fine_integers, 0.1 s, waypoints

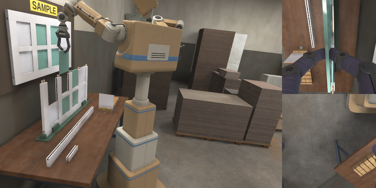R 172 -497 1293, 0 0 -100, 0 100 0, 126, tips 0 -74 146, 0 74 147. L 456 423 1290, -4 -2 -100, 67 74 -5, 0, tips 0 6 145, 0 -8 146. Base. Camera -971 825 1453, 73 -61 -30, -61 -78 11
17157,-49694,129330,12,-31392,-10,12610,0,-7440,14611,0,7367,14672,45575,42313,129010,-11245,-29022,580,0,0,588,14526,0,-844,14601,0,0,0

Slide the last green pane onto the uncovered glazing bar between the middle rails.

17138,-49704,129387,12,-31403,-9,12610,0,-7436,14613,0,7360,14675,45575,42313,128010,-11489,-28948,598,0,0,-2220,12623,0,3549,11004,-43,32,6
